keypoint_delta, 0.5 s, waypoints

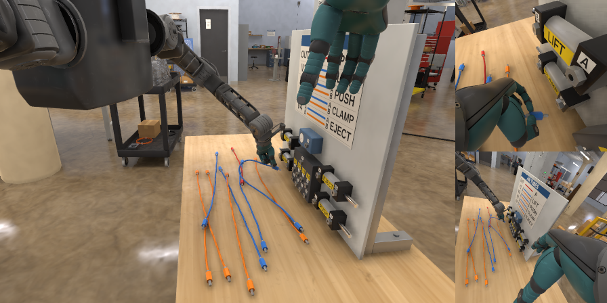R 123 62 366, -15 98 11, 60 0 80, 96, tips 15 -12 123, 21 106 124, 4 106 125, -13 107 122. L 199 525 1084, 36 89 -27, 13 -34 -93, 2, tips 18 -34 107, 21 -58 109, 7 -45 62, -10 -43 55. Base. Camera 575, 0 38 92, 100 0 0

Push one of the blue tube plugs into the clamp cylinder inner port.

R500500500t500500500 L478507489553480529552477520t502489494i500511493m500500500r500500500
